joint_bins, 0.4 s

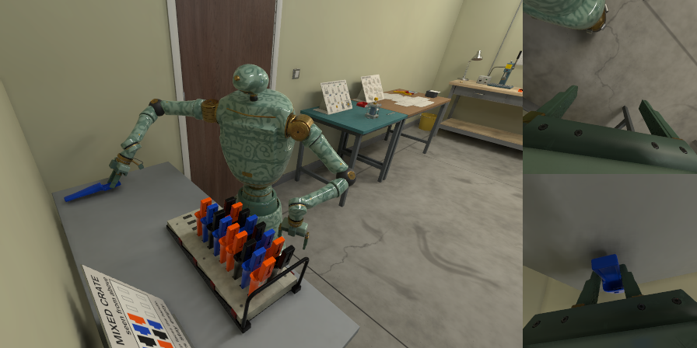R joints 92 84 -103 100 -145 53 -128, 525 -556 799, 51 -27 -81, 47 88 1, 35. L joints 9 55 -32 116 70 -94 68, 339 326 627, 0 0 -100, 0 100 0, 110. Torso joints 228. Base. Camera 1264 505 1515, -81 -31 -49, -39 92 6

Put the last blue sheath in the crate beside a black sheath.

153 126 155 145 158 201 118 58 128 128 128 128 128 128 128 255 128 128 128 128
